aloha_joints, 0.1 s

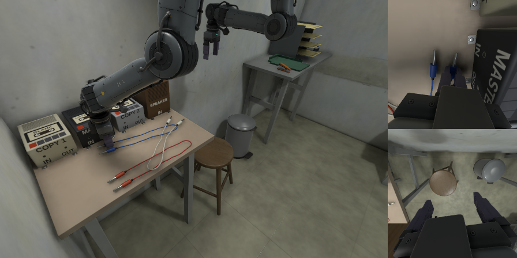R joints -20 -5 14 118 1 -97 -16, 301 -318 218, 0 0 -100, 0 -100 0, 94. L joints -5 11 10 67 -27 -56 80, 360 361 14, 9 -4 -100, 91 -41 9, 13. Torso joints 698. Base. Camera -238 646 533, 44 -66 -61, -82 -57 3
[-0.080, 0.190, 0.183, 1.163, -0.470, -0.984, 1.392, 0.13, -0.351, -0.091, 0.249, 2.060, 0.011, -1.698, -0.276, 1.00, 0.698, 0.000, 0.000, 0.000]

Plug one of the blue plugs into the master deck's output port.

[-0.113, 0.179, 0.212, 1.238, -0.509, -1.020, 1.403, 0.00, -0.352, -0.092, 0.248, 2.061, 0.011, -1.698, -0.276, 1.00, 0.698, 0.000, 0.000, 0.000]
